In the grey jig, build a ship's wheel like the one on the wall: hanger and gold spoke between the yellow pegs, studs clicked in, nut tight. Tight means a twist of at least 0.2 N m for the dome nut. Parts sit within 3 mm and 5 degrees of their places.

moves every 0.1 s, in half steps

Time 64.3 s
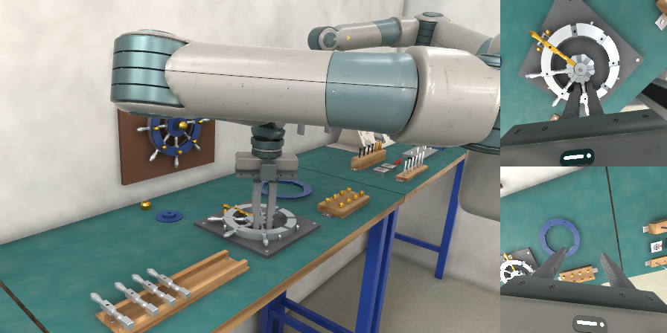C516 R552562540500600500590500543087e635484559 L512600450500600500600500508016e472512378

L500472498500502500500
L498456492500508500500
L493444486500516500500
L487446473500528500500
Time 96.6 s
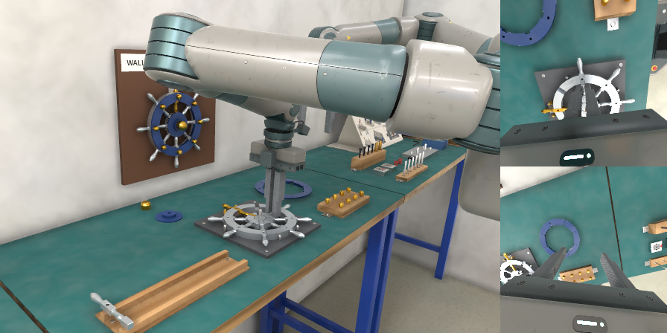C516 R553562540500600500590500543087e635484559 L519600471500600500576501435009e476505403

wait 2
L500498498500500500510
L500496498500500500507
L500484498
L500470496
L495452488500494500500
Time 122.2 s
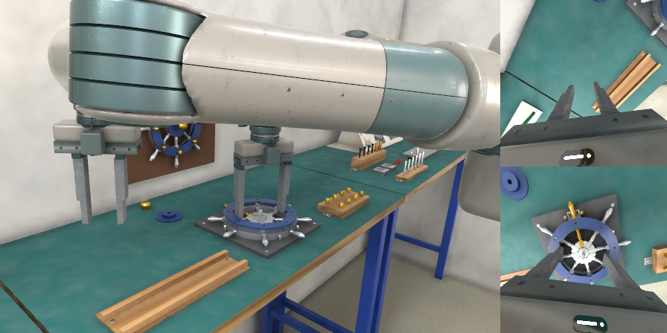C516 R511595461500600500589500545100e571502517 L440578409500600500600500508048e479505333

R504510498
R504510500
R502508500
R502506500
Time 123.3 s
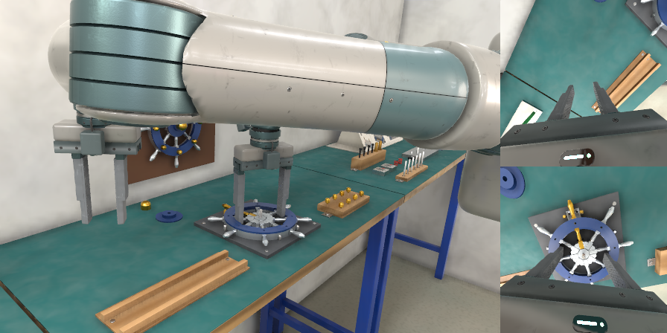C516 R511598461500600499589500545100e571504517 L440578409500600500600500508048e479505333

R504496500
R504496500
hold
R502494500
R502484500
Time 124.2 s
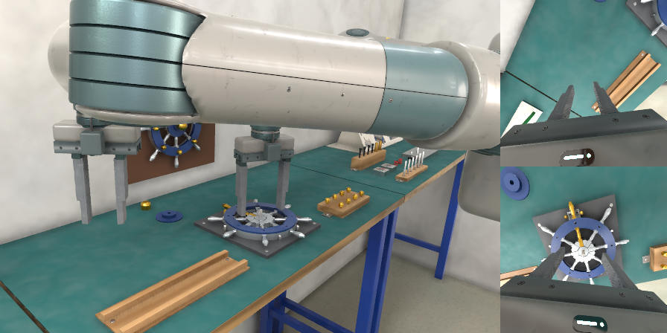C516 R512592461500600500589500545092e572500517 L440578409500600500600500508048e479505333

R559456527500504500460
R580470536500506500460
R596480544500506500460e557468565
R608488549500508500464
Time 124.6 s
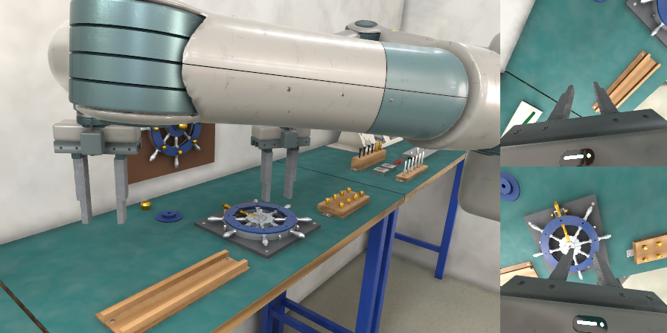C516 R522586466500600500590500543048e579494526 L440578409500600500600500508048e479505333

R616492553500508500500
R624496554500508498500
R626500556500508498500
R627504558500508498500e587488570
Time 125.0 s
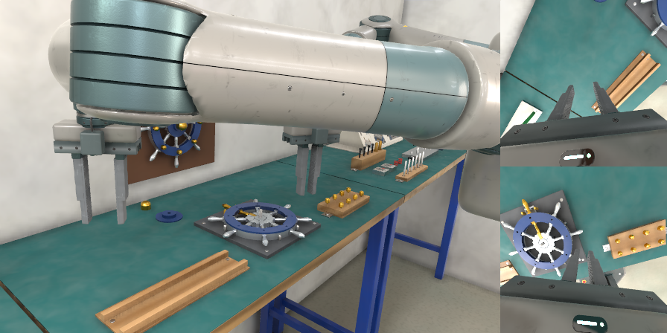C516 R541586475499600500592501539020e592490538 L440578409500600500600500508048e479505333

R626512556500510498500e589494568
R616524551e579506560 Le500494506
R598534541500506498500e566520551
R567538527500504498500e540524534
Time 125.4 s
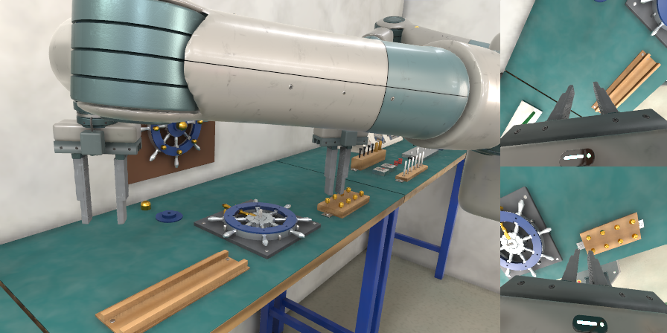C516 R560589483499600500594501534020e606490548 L440578409500600500600500508048e479504333

R537534516
R518522507
hold
hold
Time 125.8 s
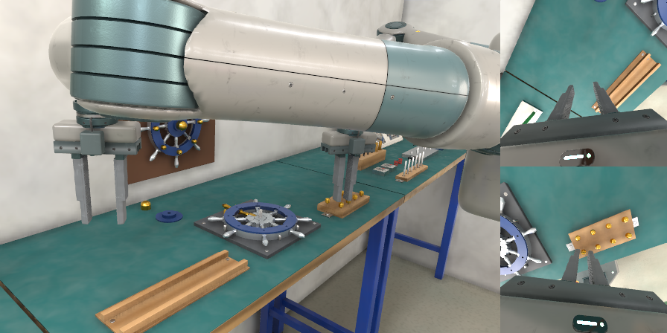C516 R564593485500600500594500533020e608493550 L440578409500600500600500508048e479504333

R502500500
hold
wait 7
R502506500
R502514502
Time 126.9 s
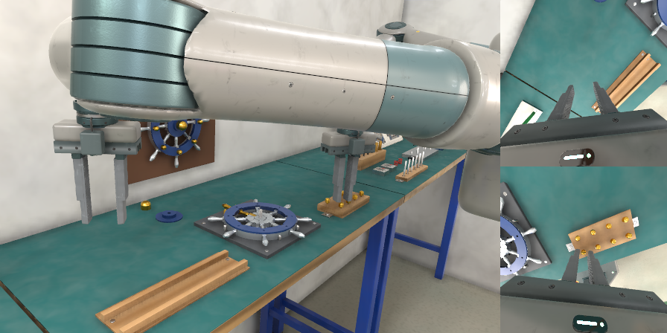C516 R564594485500600500594500533020e608494550 L440578409500600500600500508048e479504333

R502520502
R504522500
hold
hold
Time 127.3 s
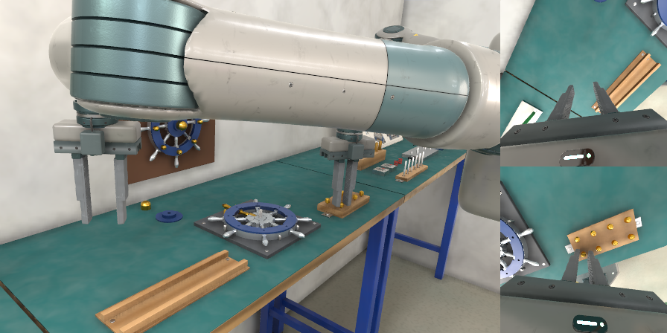C516 R564597485500600500594500533020e607496550 L440578409500600500600500508048e479504333

R502502500
R502500500500500502480
hold
hold
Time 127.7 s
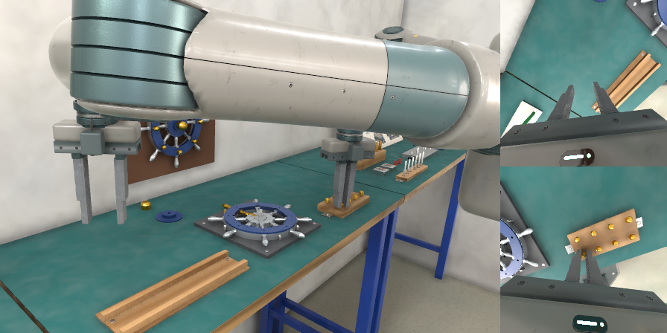C516 R564598485500600500594500534012e607497551 L440578409500600500600500508048e479504333

hold
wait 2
R502486500
R500470500
R492450498
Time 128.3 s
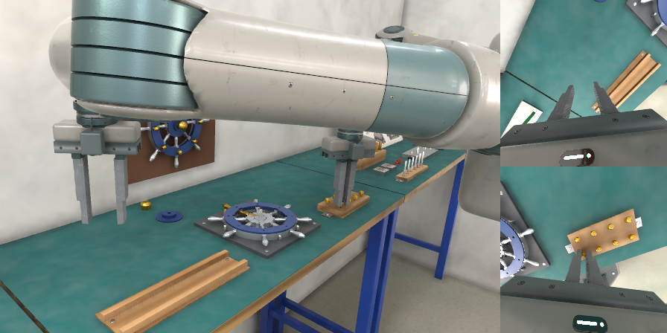C516 R564596485500600500594501533012e608496551 L440578409500600500600500508048e479504333

R480440495
R454438492e481458477
R431446487
R405460482
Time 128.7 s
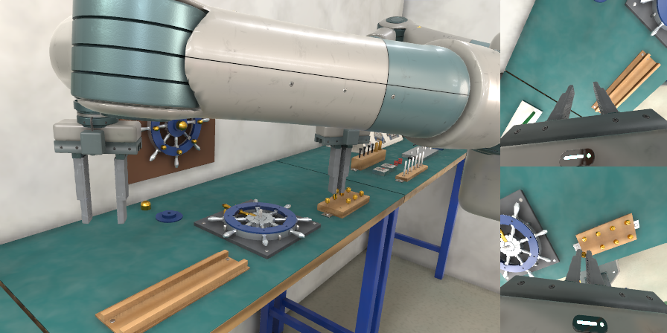C516 R558587484500600500594500534012e606489548 L440578409500600500600500508048e479504333

R387472479
R373482476
R365488476
R359494473e413520428
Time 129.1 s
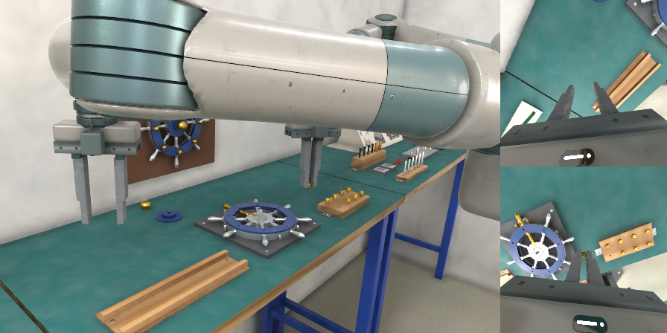C516 R538583481501600500594500533012e594490540 L440578409500600500600500508048e479504333

R357498473
R355502473
R355506473
R363516476
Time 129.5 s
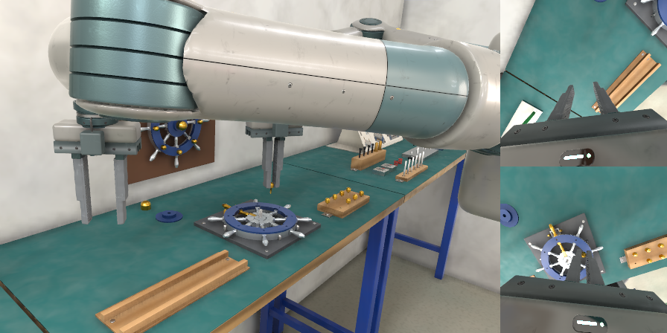C516 R515583477501600499594499533012e580494527 L440578409500600500600500508048e479504333

R379526478
R413532484
R448532492
R478524497
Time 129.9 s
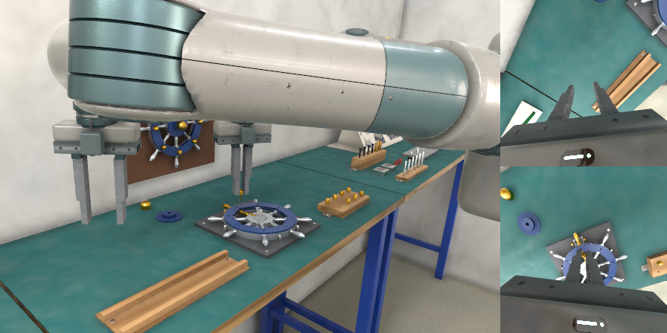C516 R498588474501600499594500533012e571501516 L440579409500600500600500508048e479504333

hold
R500504500
hold
hold
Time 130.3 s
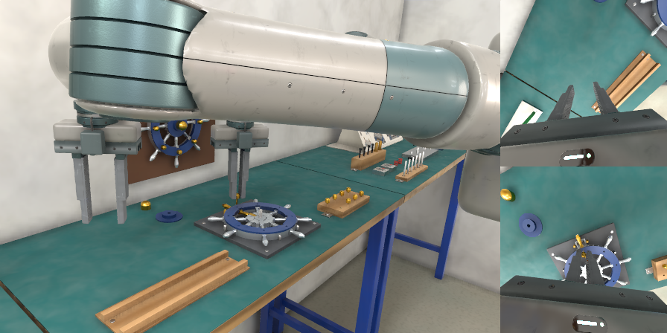C516 R497590474500600500594501533012e570503515 L440578409500600500600500507048e479504333

hold
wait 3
R504502500
R504506500500502500500
R504514500
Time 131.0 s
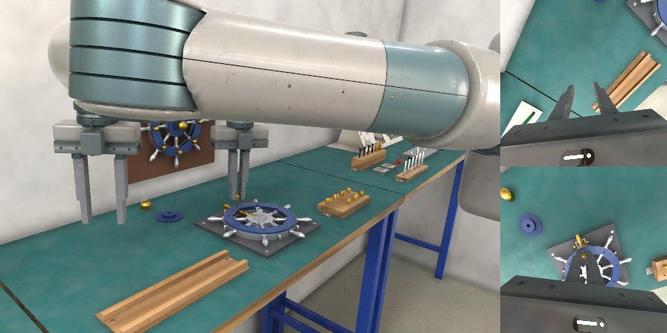C516 R497591474500600500594500533012e570503515 L440578409500600500600500508048e479504333

R502518500
R502522500
R502522500
R502516500
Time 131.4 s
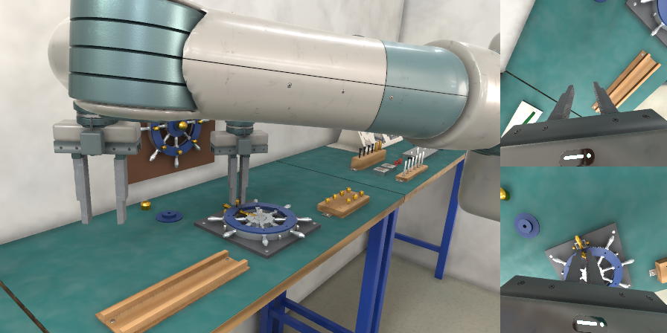C516 R497594474500600500595500533012e569505515 L440578409500600500600500508048e479504333

hold
hold
hold
hold
R504498500500500500510
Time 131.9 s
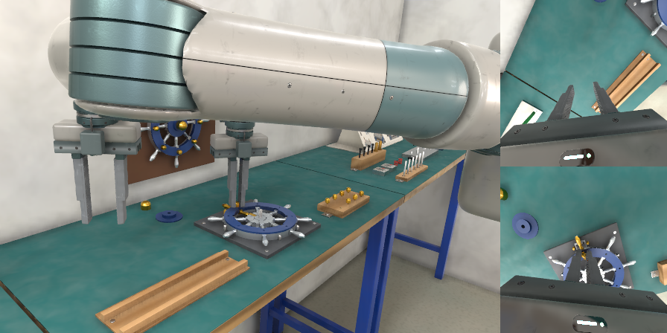C516 R497595474500600500595500533012e569506515 L440578409500600500600500508048e479504333

R504496500500500500508
hold
hold
R502490500
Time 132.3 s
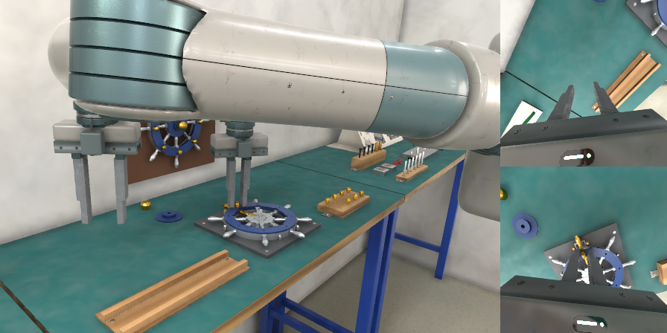C516 R497595474500600500595500533020e569506515 L440578409500600500600500508048e479504333

R502478500
R514464503
R538456510
R567458519e536454546
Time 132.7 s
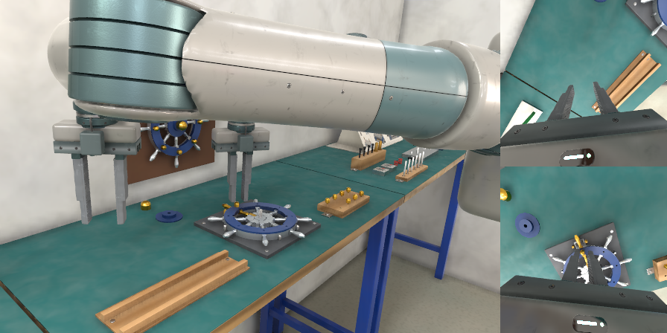C516 R499591474500600500595500533020e571503516 L440578409500600500600500508048e479504333

R593468528e549456562
R610478535
R624486538
R634492540
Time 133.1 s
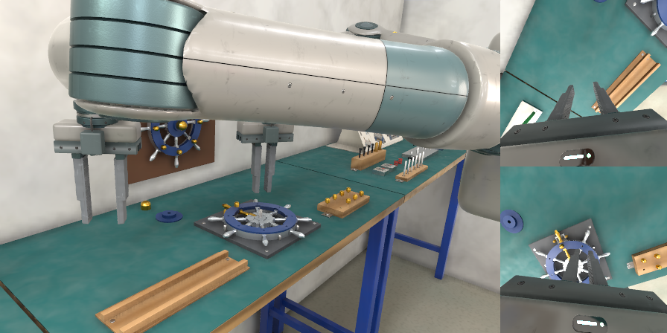C516 R514587479499600500595501533020e581495528 L440578409500600500600500508048e479504333

R640496543
R646500543
R648504543e593484574
R642512543e591492568
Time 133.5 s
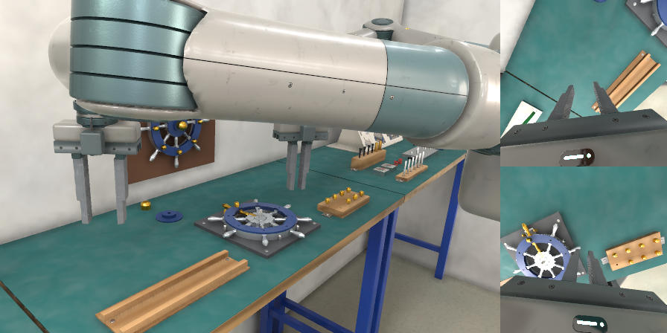C516 R537587486499600500595501533020e596492542 L440578409500600500600500508048e479504333

R632522540e585498560
R607532531e566512547
R573536519
R540530510
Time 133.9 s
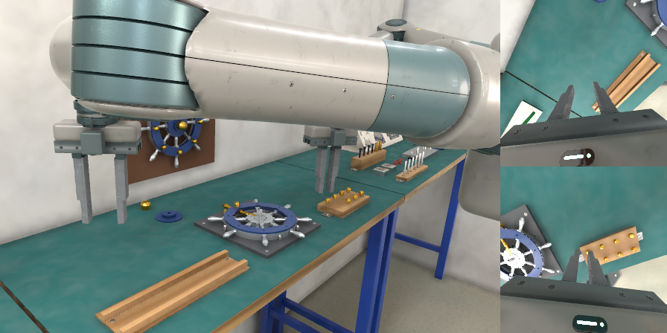C516 R555591491499600500595501533020e608492550 L440578409500600500600500508048e479504333

R518520505
hold
hold
R504498500
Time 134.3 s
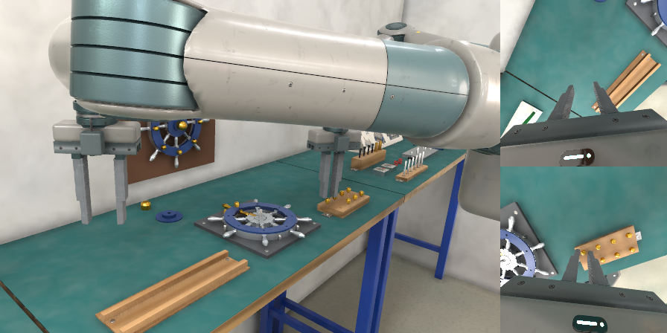C516 R557594492500600500595500533020e609494551 L440578409500600500600500508048e479504333

hold
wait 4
R502506500
R500514500
R500520500
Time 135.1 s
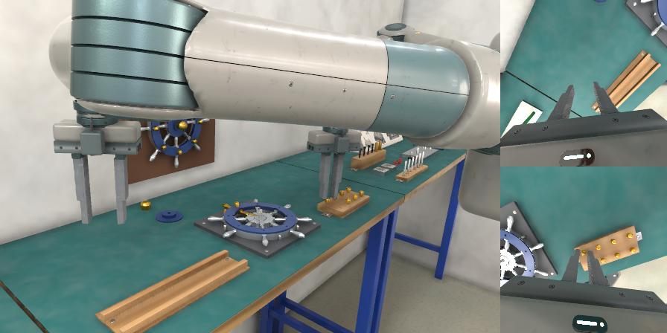C516 R557594492500600500595500533020e609494551 L440578409500600500600500508048e479504333

R500522500
hold
hold
hold
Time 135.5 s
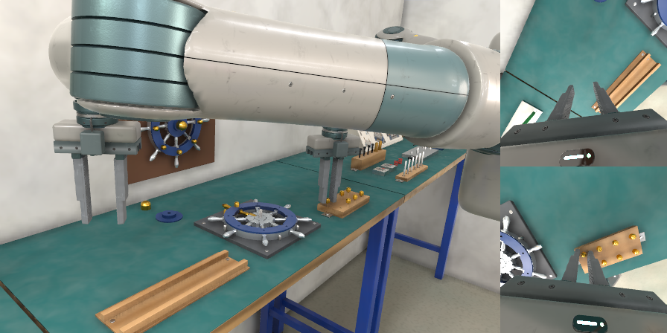C516 R556597492500600500595500533020e608497551 L440578409500600500600500508048e479504333

R502500500502498500480
hold
hold
R502498500500500500500
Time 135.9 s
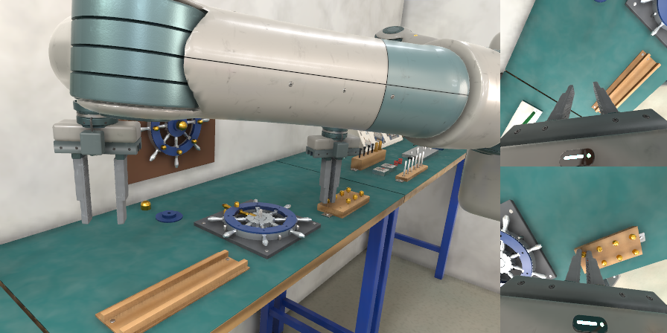C516 R556598492500600501594500533012e607496551 L440578409500600500600500508048e479504333

hold
hold
R504488500
R502476500
R496458498
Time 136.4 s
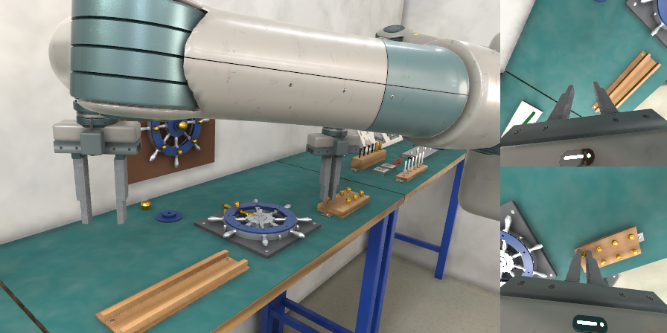C516 R556595492500600500594500533012e608496551 L440578409500600500600500508048e479504333

R486448495
R464446490
R443452485
R421464478e446484459
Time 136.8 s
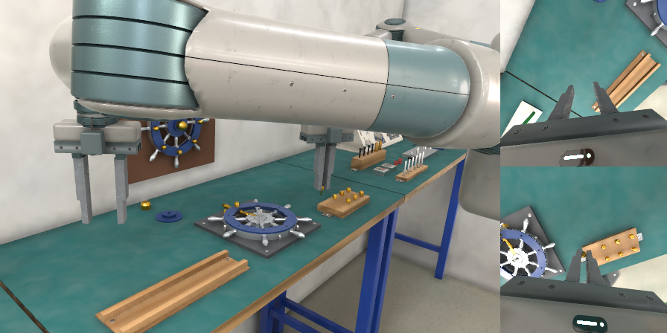C516 R550588490500600500594500533012e606491548 L440578409500600500600500508048e479504333

R403474473
R391484471
R383490469
R377498466
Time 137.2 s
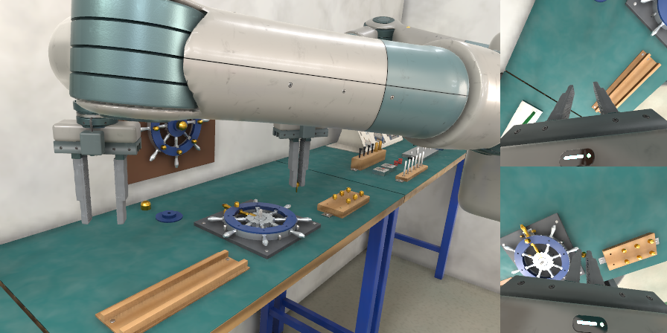C516 R532585486501600500594499533012e594491540 L440578409500600500600500508048e479504333

R377502466
R385510469
R399516473
R429522481
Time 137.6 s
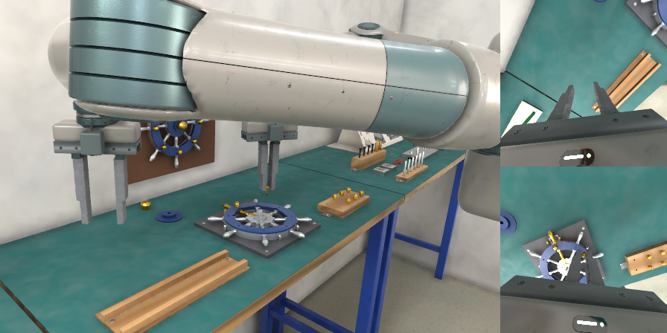C516 R514587481501600500594499533012e582496529 L440578409500600500600500508048e479504333

R458524490e469524469
R484518495e483516483
R496510500e492506492
hold
